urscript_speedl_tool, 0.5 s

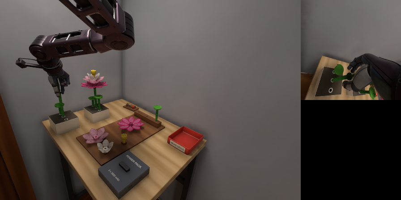R -369 235 581, 9 99 -6, -30 9 95, 30, tips 12 17 104, 20 61 105, 5 60 105, -8 34 54, -18 32 49. Base. Camera 402, 3 38 92, 100 -7 0

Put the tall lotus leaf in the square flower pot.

speedl(in_tool([-0.004, -0.004, -0.133, 0.00, 0.00, 0.00]), a=5)
rq_move(158)
set_thumb([0.000, 0.000, 0.000])
set_index([0.000, 0.000, 0.000])
set_middle([0.000, 0.000, 0.000])
set_ring([0.000, -0.002, 0.001])
set_little([0.000, -0.001, 0.003])
set_base([0.000, 0.000, 0.000])
